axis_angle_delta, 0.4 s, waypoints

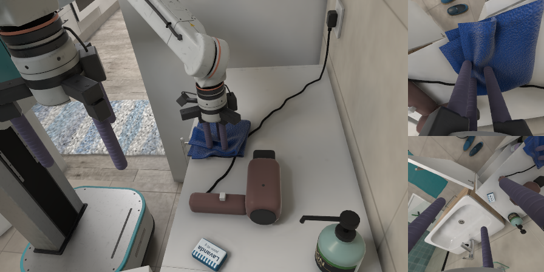R 566 -349 285, 0 0 -100, 0 100 0, 116. L 692 -69 30, 0 0 -100, 14 99 0, 30. Camera 818 -636 563, -21 73 -65, 98 16 -13

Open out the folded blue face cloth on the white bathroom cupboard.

right position: 0.0 0.0 0.0; rotation: -0.82 -0.58 0.03 0.1
left position: 0.0 0.1 -0.2; gripper: 3.0
